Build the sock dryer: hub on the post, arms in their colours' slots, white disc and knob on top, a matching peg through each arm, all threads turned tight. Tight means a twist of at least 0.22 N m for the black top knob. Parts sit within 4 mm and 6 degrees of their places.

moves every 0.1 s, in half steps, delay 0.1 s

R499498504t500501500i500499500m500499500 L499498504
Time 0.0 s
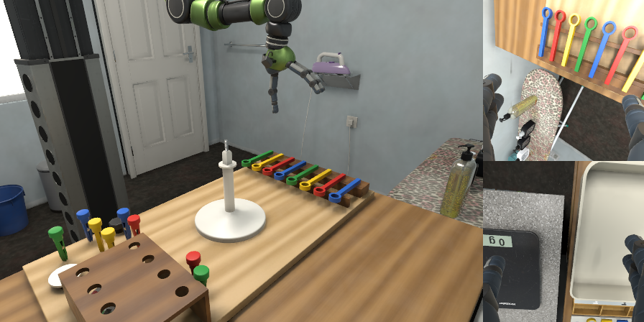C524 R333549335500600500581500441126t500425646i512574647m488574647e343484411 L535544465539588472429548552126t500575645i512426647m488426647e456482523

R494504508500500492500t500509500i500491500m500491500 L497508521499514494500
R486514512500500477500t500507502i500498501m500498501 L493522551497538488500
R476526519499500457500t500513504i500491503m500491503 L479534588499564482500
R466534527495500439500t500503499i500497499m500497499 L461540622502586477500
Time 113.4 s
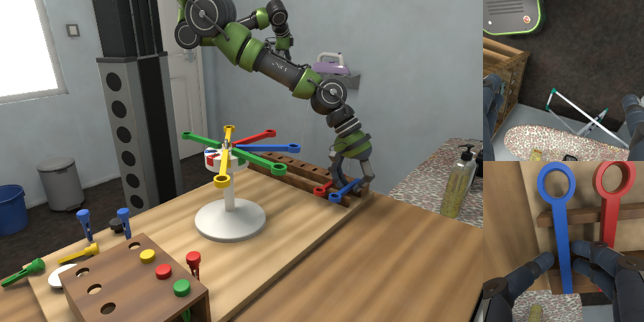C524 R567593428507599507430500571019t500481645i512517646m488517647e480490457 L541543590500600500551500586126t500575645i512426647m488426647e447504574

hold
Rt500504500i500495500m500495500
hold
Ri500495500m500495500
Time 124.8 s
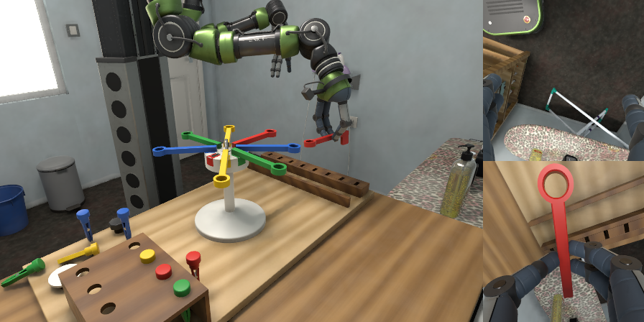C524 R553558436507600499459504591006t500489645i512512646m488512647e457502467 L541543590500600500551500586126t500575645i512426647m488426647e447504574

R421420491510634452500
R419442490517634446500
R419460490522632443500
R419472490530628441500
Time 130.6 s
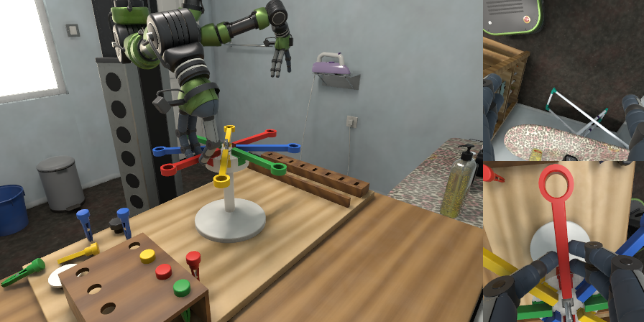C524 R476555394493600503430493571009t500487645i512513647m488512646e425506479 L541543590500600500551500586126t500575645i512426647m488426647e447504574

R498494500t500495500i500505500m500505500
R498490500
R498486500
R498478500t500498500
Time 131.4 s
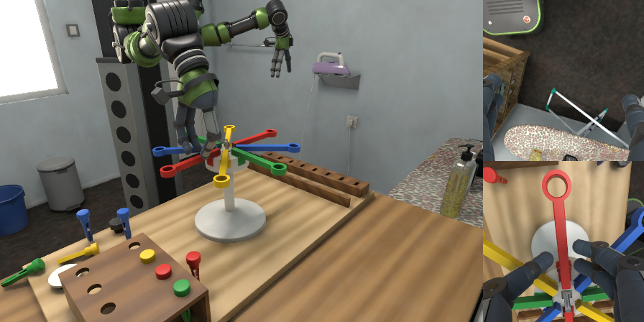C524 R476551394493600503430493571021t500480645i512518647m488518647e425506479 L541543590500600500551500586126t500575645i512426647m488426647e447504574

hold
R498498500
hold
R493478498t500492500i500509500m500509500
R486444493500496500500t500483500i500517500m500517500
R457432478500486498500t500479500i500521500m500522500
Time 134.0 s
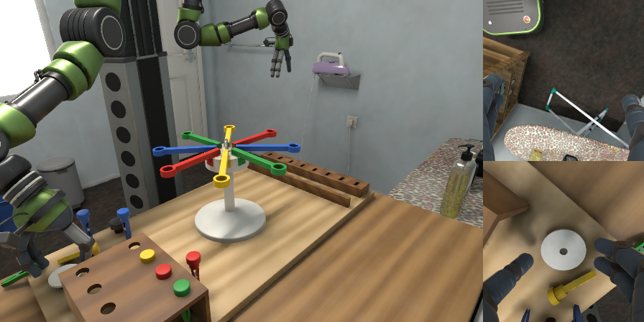C524 R414594360500600500400500502066t500458645i512541647m488541647e418498434 L541543590500600500551500586126t500575645i512426647m488426647e447504574

R499498502
R499498504
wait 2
R501498504
hold
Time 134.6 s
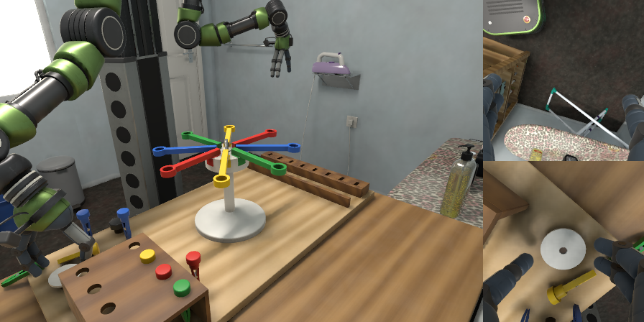C524 R414594361500600500400500502066t500458645i512541647m488541647e418498435 L541543590500600500551500586126t500575645i512426647m488426647e447504574

hold
hold
R500516502
R500534502
R500532502
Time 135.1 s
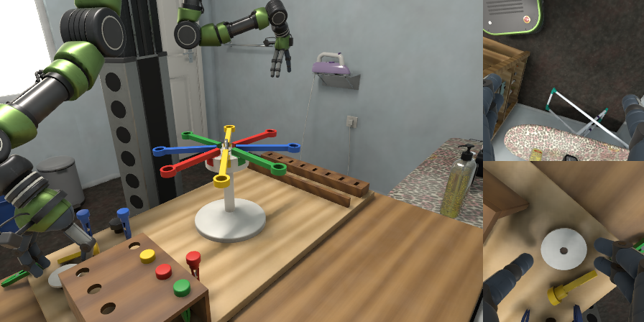C524 R414595361500600500400500502066t500458645i512541647m488541647e418498434 L541543590500600500551500586126t500575645i512426647m488426647e447504574

R498520500
hold
hold
hold
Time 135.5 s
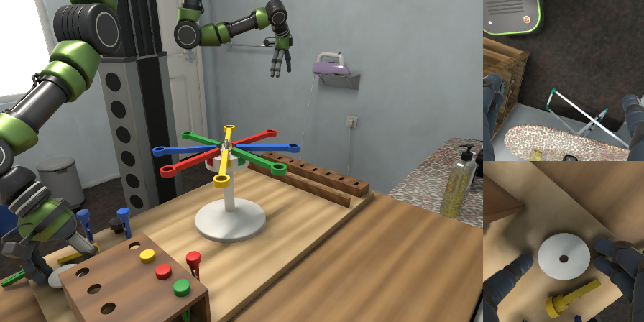C524 R414599361500600501400500502066t500458645i512541647m488541647e417496431 L541543590500600500551500586126t500575645i512426647m488426647e447504574

hold
Rt500508500i500492500m500492500
R500498502t500502500i500499500m500499500
Rt500505500i500496500m500496500
Rt500505500i500495500m500495500
hold
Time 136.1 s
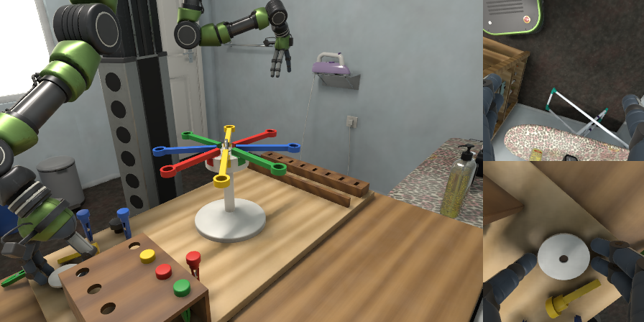C524 R414599361500600500400500502059t500462645i512538647m488538647e417496431 L541543590500600500551500586126t500575645i512426647m488426647e447504574

Rt500505500i500495500m500495500
Rt500504500i500495500m500495500
Rt500504499i500497499m500497499
Rt500508498i500495498m500494498
Rt500511497i500492498m500492498
R500478502
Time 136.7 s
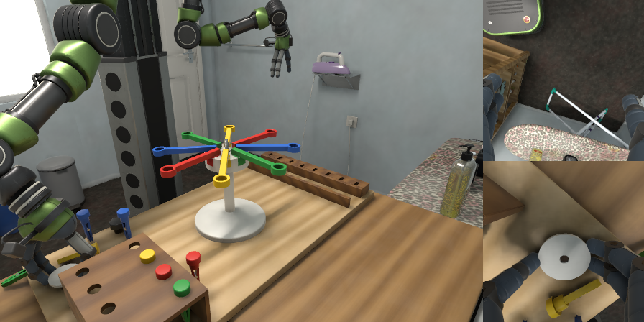C524 R414599361500600500400500502048t500467645i512532646m488533647e417496431 L541543590500600500551500586126t500575645i512426647m488426647e447504574

R500444502t500511498i500492499m500490499
R503400505t500510498
R509364510i500491499
R521340517
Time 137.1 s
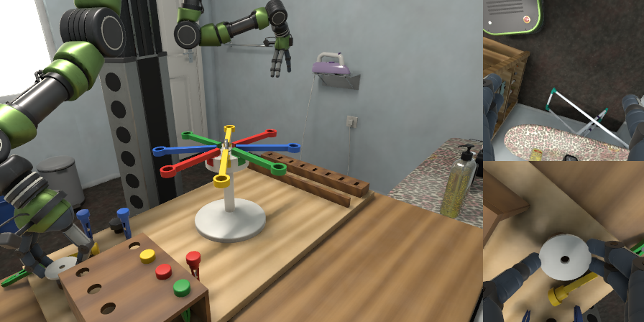C524 R415592360500600500400500502047t500468645i512532646m488533647e419499436 L541543590500600500551500586126t500575645i512426647m488426647e447504574

R534330526
R553332538
R575342549
R599364563
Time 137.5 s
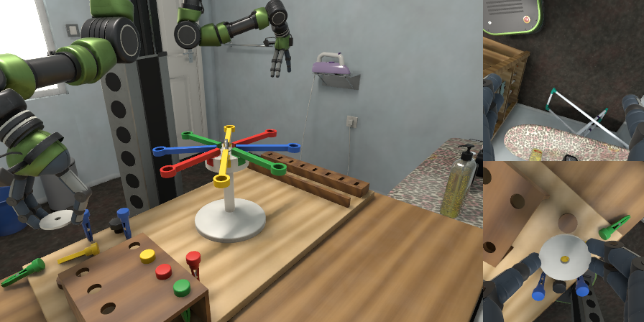C524 R419566364500600500400500502047t500468645i512532646m488533647e423503447 L541543590500600500551500586126t500575645i512426647m488426647e447504574

R619390577
R636422589
R648452594500498498500
R653476597
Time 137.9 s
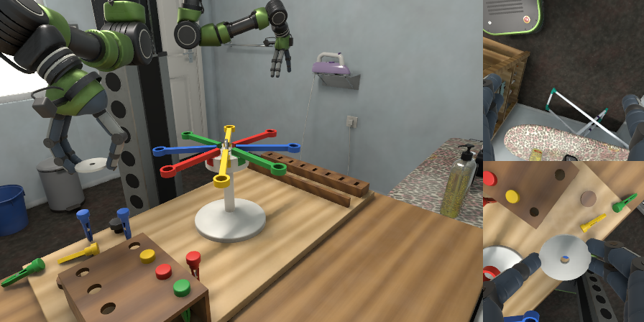C524 R436547374499600500400499502047t500468645i512532646m488533647e428506459 L541543590500600500551500586126t500575645i512426647m488426647e447504574

R653490597
R648498594
R641502592
R633506585
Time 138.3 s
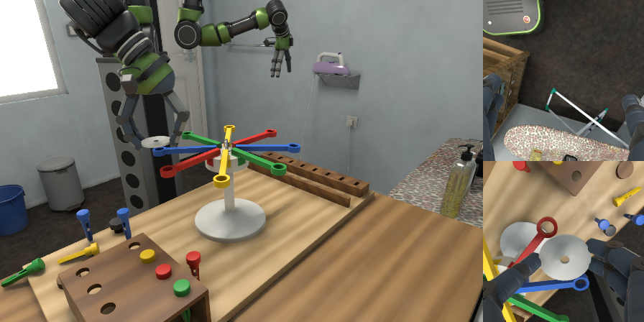C524 R461544389499600499400499501047t500468645i512532646m488533647e429506473 L541543590500600500551500586126t500575645i512426647m488426647e447504574

R624508580501498498500
R609514569
R589522558
R564524541
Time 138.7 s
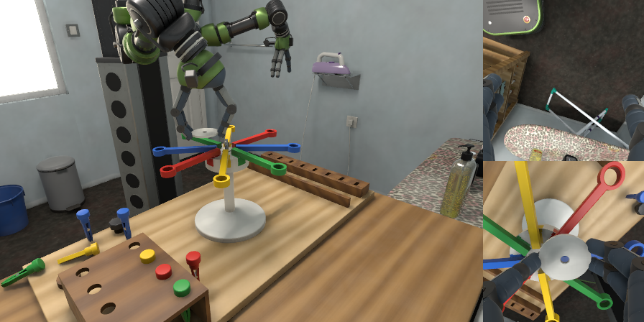C524 R481545402499600499400499501047t500468645i512532646m488533647e426506478 L541543590500600500551500586126t500575645i512426647m488426647e447504574

R535518524
hold
hold
hold
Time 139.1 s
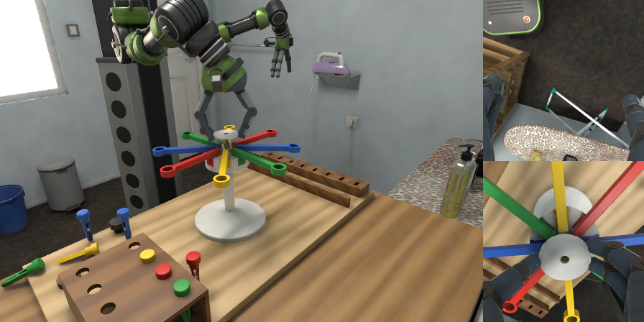C524 R490548407500600500400500501047t500468645i512532646m488533647e425506478 L541543590500600500551500586126t500575645i512426647m488426647e447504574

hold
hold
hold
R498500500
R498500499
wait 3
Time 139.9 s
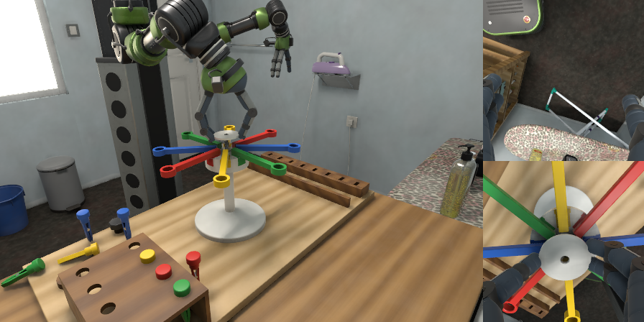C524 R490548407500600500400500501047t500468645i512532646m488533647e425506478 L541543590500600500551500586126t500575645i512426647m488426647e447504574

hold
R498504500
R498508500498500500500
R498512500498500499500
R498512500499500494500
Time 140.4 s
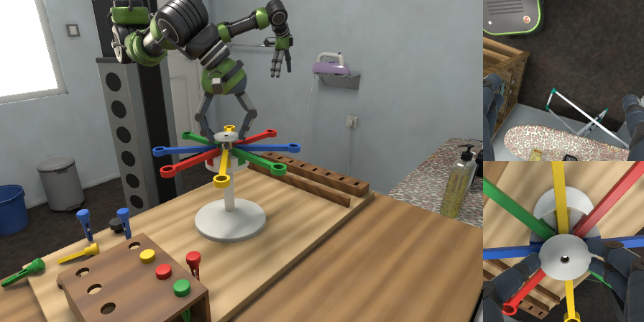C524 R490549407500600500400500501047t500468645i512532646m488533647e425506478 L541543590500600500551500586126t500575645i512426647m488426647e447504574

R496512501498500486500
R494510501498500478500
R494510501499500480500
R496512501500500485500
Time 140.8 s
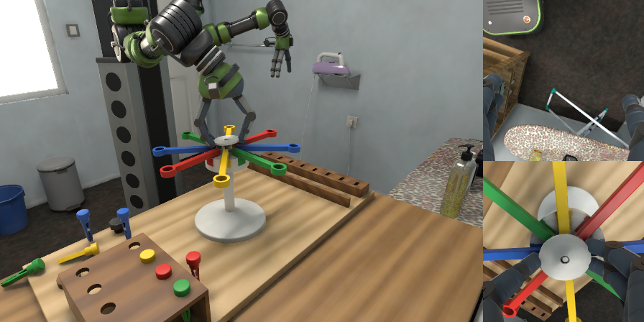C524 R490551407508600499400508500047t500468645i512532646m488533647e424506481 L541543590500600500551500586126t500575645i512426647m488426647e447504574

hold
R498500500500500500500
hold
hold
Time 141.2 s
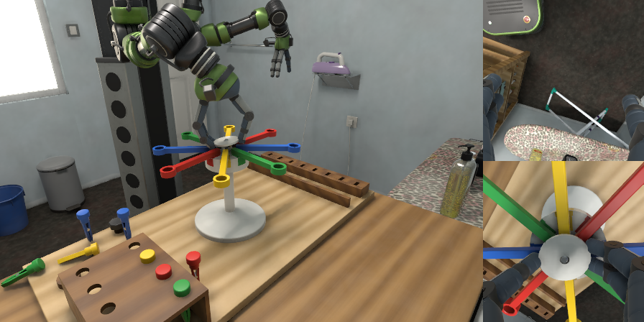C524 R489552407511599499401511501047t500468645i512531646m488532647e423505482 L541543590500600500551500586126t500575645i512426647m488426647e447504574

hold
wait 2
Ri500493499m500491498
R498498500t500505499i500496499m500496499
Rt500499500i500501500m500501500
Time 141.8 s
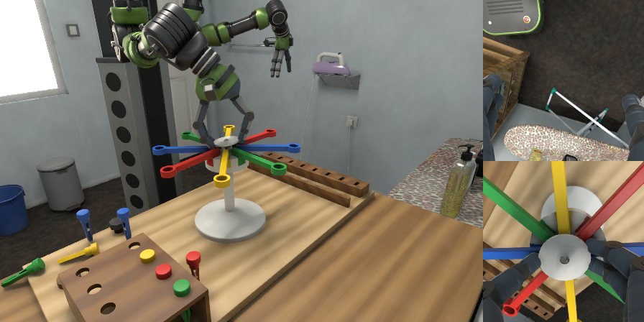C524 R489552407511599499401511501047t500468645i512531646m488532647e423506482 L541543590500600500551500586126t500575645i512426647m488426647e447504574

R498496500t500498500i500502500m500502500
R498494500t500497500i500503500m500503500
R499490502t500497500i500504500m500504500
R498484500500500498500t500496500i500505500m500504500
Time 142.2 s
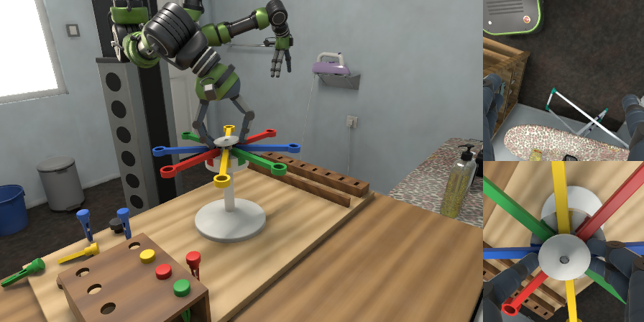C524 R489551407511599499401511501052t500465645i512534646m488534647e423506482 L541543590500600500551500586126t500575645i512426647m488426647e447504574

R498476500
R498472500
R500478500
Rt500499501
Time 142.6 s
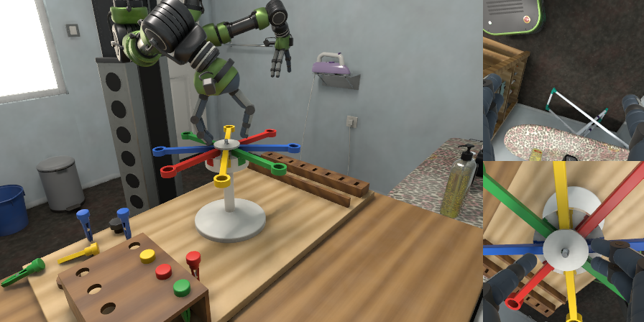C524 R489548407512599498401512501059t500462645i512538646m488538647e423506482 L541543590500600500551500586126t500575645i512426647m488426647e447504574

R499494502
hold
hold
R498498500
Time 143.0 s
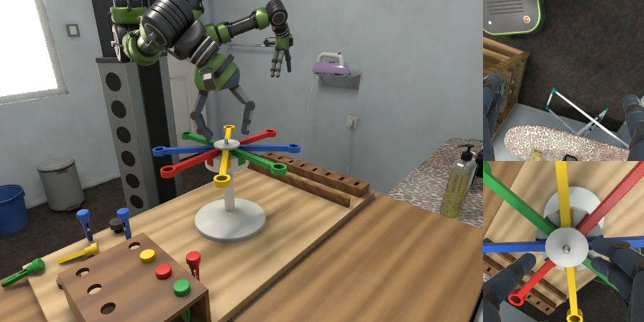C524 R489547407512599499401512501060t500461646i512538646m488538647e423506482 L541543590500600500551500586126t500575645i512426647m488426647e447504574

R493484496t500505500i500495500m500495500
R482458488500502500500
R455450468497504503500t500505500i500495500m500495500
R415466443495508505500t500501500i500499500m500499500
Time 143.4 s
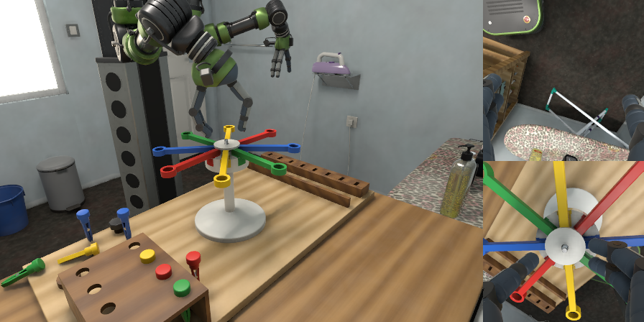C524 R488543406512599498401512501053t500465646i512534646m488534647e424506482 L541543590500600500551500586126t500575645i512426647m488426647e447504574

R382498427492512508500t500505499i500497500m500496500
R362526422492514510500t500502500m500498500
R354544436490514511500t500504499m500497499
R345554459488514511500t500499500m500499500
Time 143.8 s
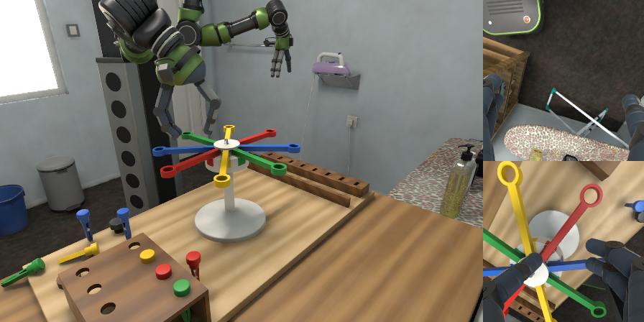C524 R470543394508600494401508507047t500468645i512532646m488531647e426506481 L541543590500600500551500586126t500575645i512426647m488426647e447504574

R342558489488514511500t500499500
R341560518488514511500
R353570538490512509500
R372586547492510508500
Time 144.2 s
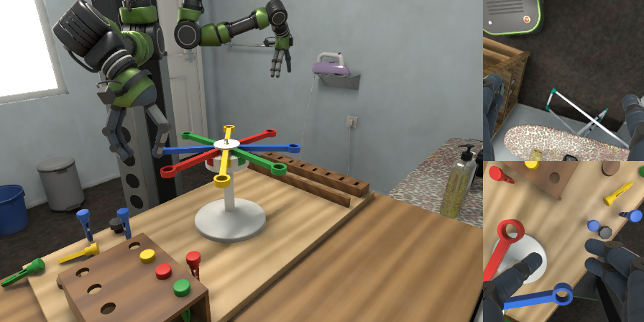C524 R445552392502599488401504514046t500468645i512531646m488531647e429505486 L541543590500600500551500586126t500575645i512426647m488426647e447504574

R399604542493508506500
R426618533495506505500
R448626524495504505500
R465626515
